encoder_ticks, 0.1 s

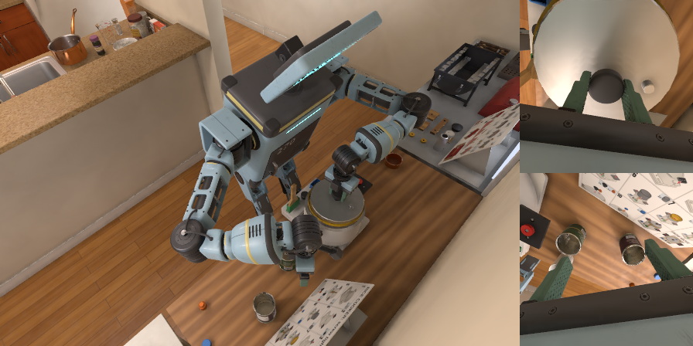R joints 97 61 -69 111 89 -103 5, 440 -320 310, 0 0 -100, 71 -71 0, 100. L joints 107 14 -97 118 87 -83 -163, 325 2 228, 0 0 -100, 100 7 0, 42. Torso joints 474. Base. Camera 651 -603 1209, -49 37 -79, 67 74 -7
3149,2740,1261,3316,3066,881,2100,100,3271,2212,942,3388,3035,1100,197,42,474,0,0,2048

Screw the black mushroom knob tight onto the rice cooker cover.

3149,2740,1261,3316,3066,881,2100,100,3271,2212,942,3388,3035,1100,197,32,474,0,0,2048
